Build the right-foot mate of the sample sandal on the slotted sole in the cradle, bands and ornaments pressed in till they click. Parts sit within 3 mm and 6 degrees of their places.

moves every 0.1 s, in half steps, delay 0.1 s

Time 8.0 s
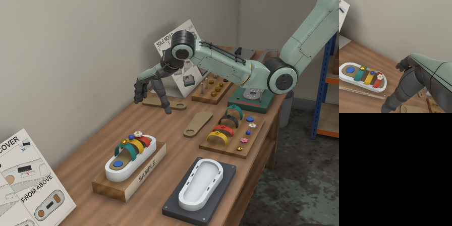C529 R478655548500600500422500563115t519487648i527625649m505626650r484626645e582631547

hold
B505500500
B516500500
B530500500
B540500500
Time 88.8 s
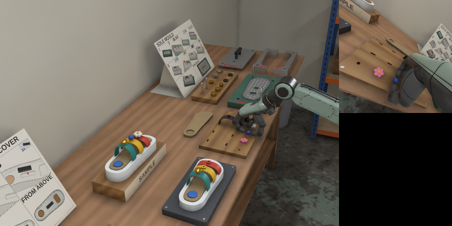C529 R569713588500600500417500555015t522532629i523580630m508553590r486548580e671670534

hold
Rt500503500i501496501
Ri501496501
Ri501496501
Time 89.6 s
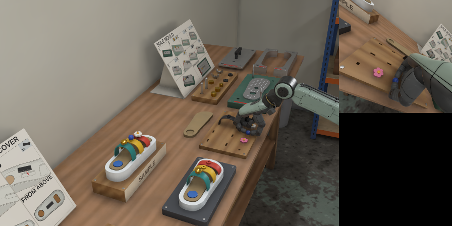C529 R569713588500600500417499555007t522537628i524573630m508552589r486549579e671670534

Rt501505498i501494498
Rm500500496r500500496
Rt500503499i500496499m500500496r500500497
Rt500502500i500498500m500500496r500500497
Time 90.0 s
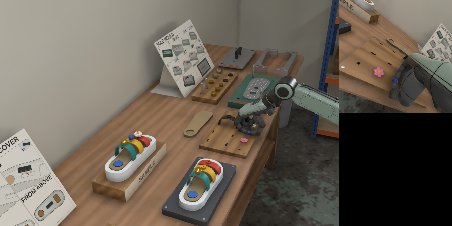C529 R569713588500600500417500555005t523538628i524571630m508553584r486549574e671670534

Ri500498499m500500496r500501497
Rt500503499i500497499m500500496r500501497
Ri501496498r500501497
R500498500t501505498i501495498m500501497r500501497
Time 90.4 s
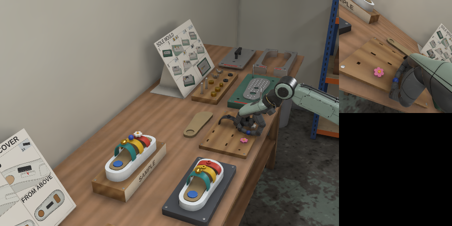C529 R569713588500600500417500555005t522538628i524571630m508553579r486550571e671670534

R500494500
R500488500t500503499i500497499m500501498r500501498
R500482500t500502499i500498499m500500499r500501500
R498472498m500500502r500500502
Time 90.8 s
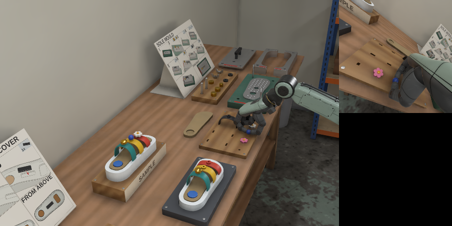C529 R569711588500600500417500555005t522538628i524571630m508554577r486551568e671670534

R496458496m500499503
R488446482r500499502
R473438461
R461446439
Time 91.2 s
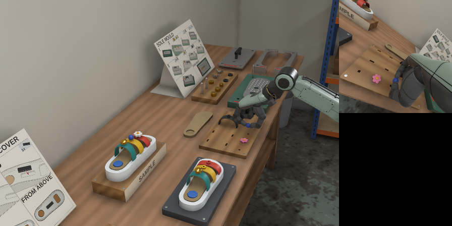C529 R566699583499600500417499555005t522538628i524571630m508553580r486550571e668670536

R450464423t501504499
R444476415i501497499m500501498r500501499
R444482413t501505498i501496498r500501498
R444482413i501495498m500501497r500501497
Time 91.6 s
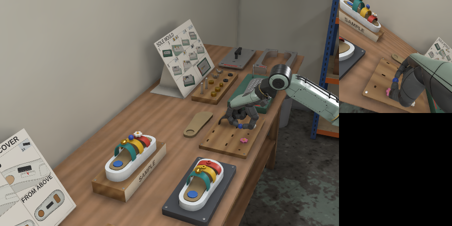C529 R555693565500600501417499556005t523538628i524571630m508554578r486551570e660670538

R444480413t500505498
R442480413t500506498
R444482415i501494498
R444482415
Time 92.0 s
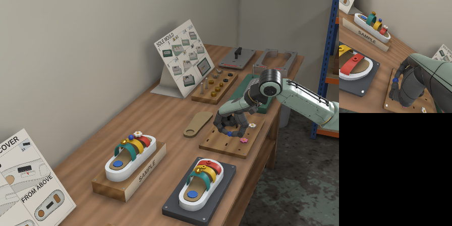C529 R542689546500600501417499556005t522539628i524571630m508554576r486551568e648669536

R444480413
R444480413
R444482413
R444484415
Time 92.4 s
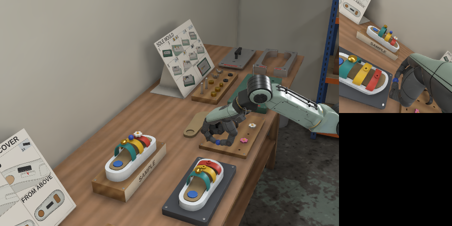C529 R530685527500600501417500556005t522539629i525571631m508554576r486551568e633665530

R446488419
R456498433
R471514453
R483518474
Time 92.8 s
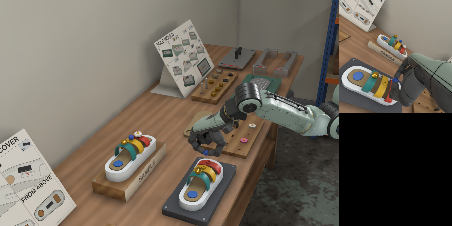C529 R520685512500600501417500556005t522539629i525571631m508554576r486551568e624660523

R494510492
Rt501505498i500496498
Rt501503499i500497499
Ri500498499m500499502r500500502
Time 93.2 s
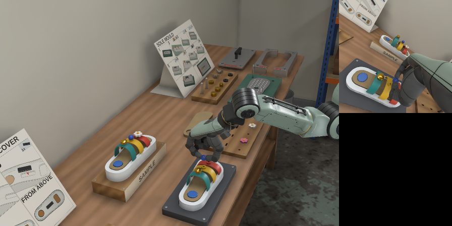C529 R519686511500600500417500555005t522538629i524571631m508554576r486551568e623660523

R500506500m500499503r500499503
R500518502m500499503
R500526502m500500502r500499502
R500526502
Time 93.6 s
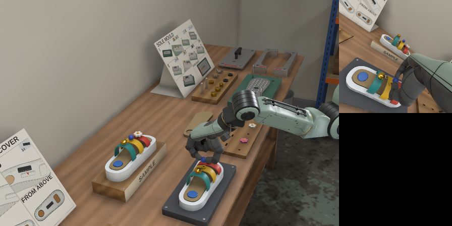C529 R519690511500600500417500555005t522538629i524571631m508553579r486550571e624660523

R502520502
R502512502
R500508500
R500508500
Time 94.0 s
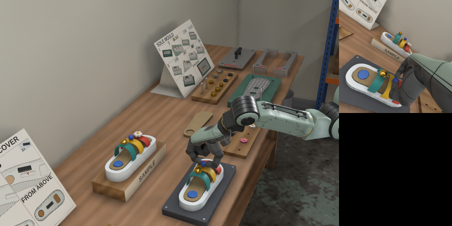C529 R519693511500600500417500555005t523538629i524571631m508553580r486550571e625661524

R500508500
hold
Ri501497499
Rt501504499i501496499r500501499
Rt501505498i501495498m500500498r500501498
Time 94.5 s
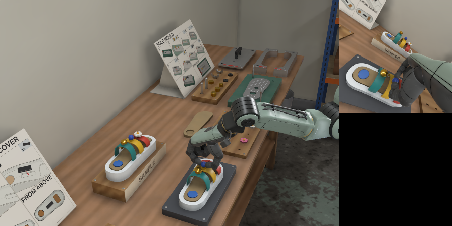C529 R519693511500600500417500555005t523538628i524571631m508553580r486550571e626661524

Rt500502499i500498499m500500499r500500499
R500502500t499500500i499500500m500500501r500499501
R500500500t500499500i500501500m500500501
Rt500499500i500501500
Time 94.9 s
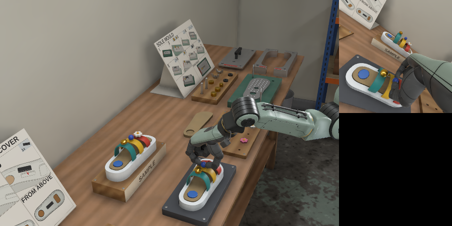C529 R519693511500600500417500555006t522537628i524572631m508553580r486550571e625661524

R500498500t500499500i500501500
R500492500t500498500i500502500
R498484502t500494502i499506500m500500501
R494478504t500494501i499508500m500499505r500499504
R488480508t500497500i499506500m500500507r500499506
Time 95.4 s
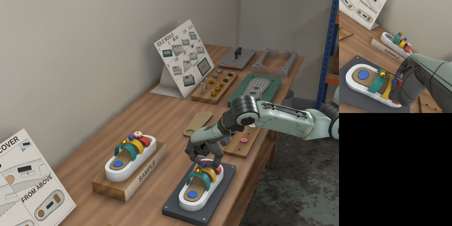C529 R519691511500600500417500555013t522533629i524577631m508553580r486550571e624660523

R480488512m500500507r500499506
R480498512r500500504
R488504508m500500503
R496508502r500500502
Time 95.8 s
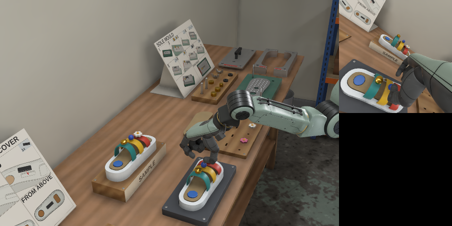C529 R515689514500600500417500555016t522532629i523581631m508553588r486549578e621659524

R500512500
R500516500
R500520500
R500522502
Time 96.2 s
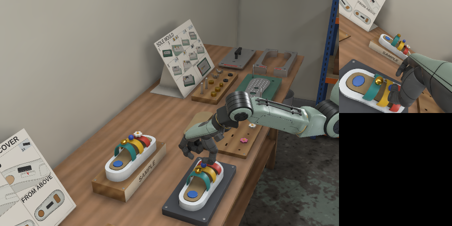C529 R515690513499600500417500555015t522533627i523581631m508553589r486548580e621659524

hold
R498512502t501499503
R498498502
R498492502t501498504
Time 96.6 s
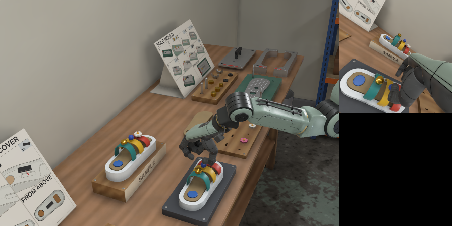C529 R515690513500600500417500555015t522533627i523581631m508553589r486548580e621659524

hold
hold
R502498500
hold
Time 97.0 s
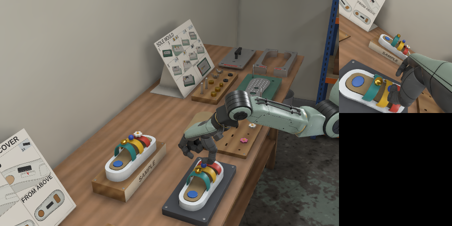C529 R515690514500600500417500555017t523531630i523581631m508553589r486548580e621659524

R504492506t500498499i500503500
R510476516
R525472535t500498499
R541482559
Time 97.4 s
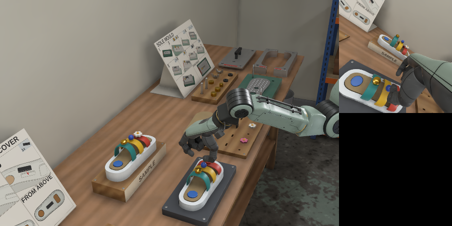C529 R516686516499600500417499555020t523529630i523584631m508553589r486548580e623660525

R554498575
R558512583500502498500
R558518583
R556518583
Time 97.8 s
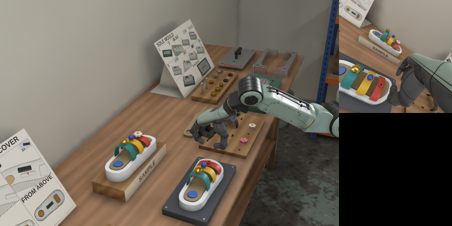C529 R528687533500600500417500556020t523529629i523584631m508553589r486548580e635665533

R556518583
R558520583500502500500
R558520581
R558518583502502500500
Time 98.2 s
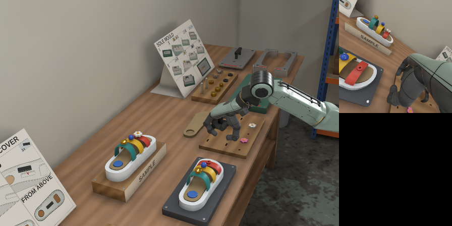C529 R541691551500600499417500556020t523529629i523584631m508553589r486548580e649669538

R558518583
R558520583
R558520581500502498500
R558518581
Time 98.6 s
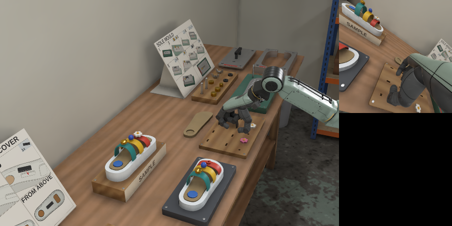C529 R554695569500600500418500557020t523529629i523584631m508553589r486548580e660670539

R558518583502502500500
R558518583
R556520581
R554520577
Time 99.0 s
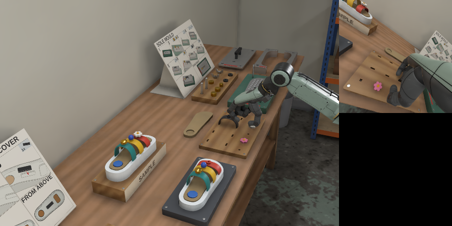C529 R567699588500600499418500558020t523529629i523584631m508553589r486548580e666670537

R545522563
R533524547
R519518528
R508508510
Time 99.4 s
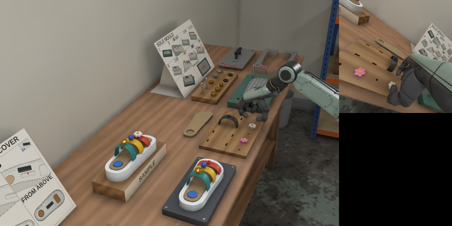C529 R575704600500600499418500558020t523529629i523584631m508553589r486548580e668670536

R500502502502502500500
hold
R500500500
R500510500
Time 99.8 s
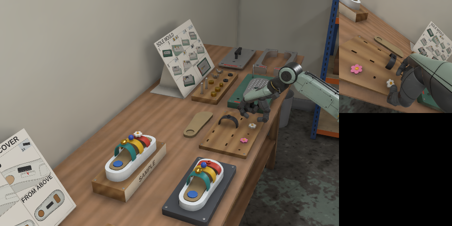C529 R576704601500600500419500558020t523529629i523584631m508553589r486548580e668670536

R498530502
R498542502
R500538500
R500526500
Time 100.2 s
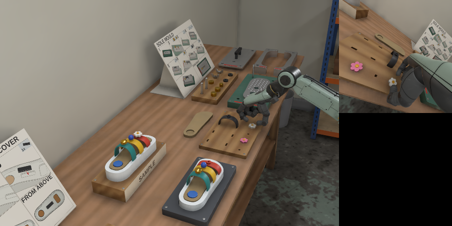C529 R575711601500600500419500558020t523529629i523584631m508553589r486548580e669670535

R500512500500500500500
hold
hold
Rt499504499i500497500
Rt499506499i500495500
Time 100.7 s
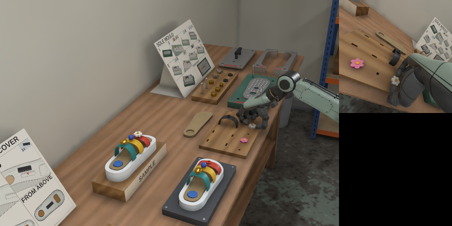C529 R575713602500600500419500558020t523529629i523584630m508553589r486548580e669670535

hold
Ri500496501
Rt500496500i500496501
Rt500497500i500499500
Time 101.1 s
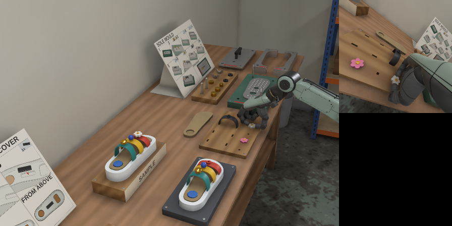C529 R575713601500600500419500558013t522533629i523579630m508553589r486548580e669670535

Rt501501499i500498499m500500498r500500498
Rt501505498i501497498m500499496r500500496
Rt501506498i501495498
Rt500505499i501495499m500500496r500500496
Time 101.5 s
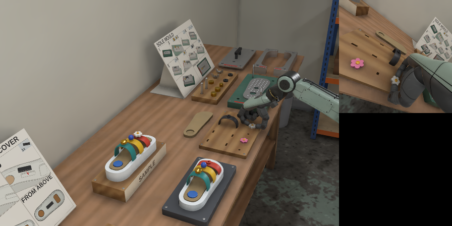C529 R576713601500600500419500558012t522533628i524577629m508552587r486549577e669670535

Ri501495499m500500496r500500497
Ri501494499m500500496r500500497
Rm500500496r500501497
R500498500t500504498m500500496r500501497
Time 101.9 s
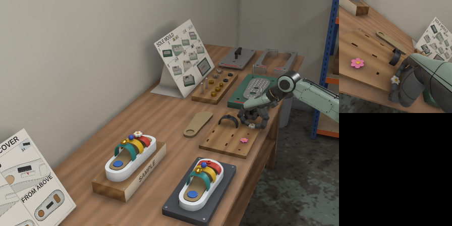C529 R576713601500600500419500558011t522534628i524577630m508552582r486549573e669670535

R500494500
R500488500m500501497r500501497
R500482500
R498472498
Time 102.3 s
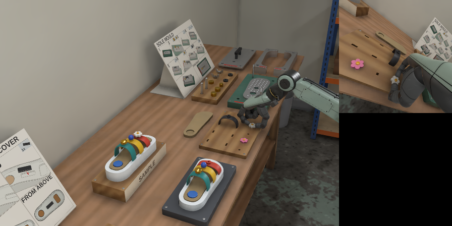C529 R576711601500600500419500558011t522534628i524577631m508553577r486550569e669670535

R496456496m500501499r500501498
R490444484
R475436463
R461442441
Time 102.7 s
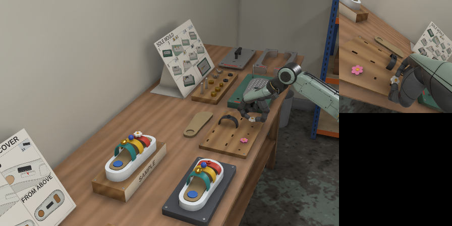C529 R574701599500600500419500558012t522534628i524577631m508554576r486551567e667670537

R448462421
R444480413
R442486411498500498500
R442488411
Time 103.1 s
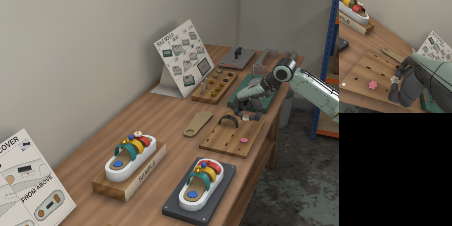C529 R563693581500600501419500559012t522534628i524577631m508554576r486551567e662670538

R442488411
R442486409
R442486409
R442488411496500498500
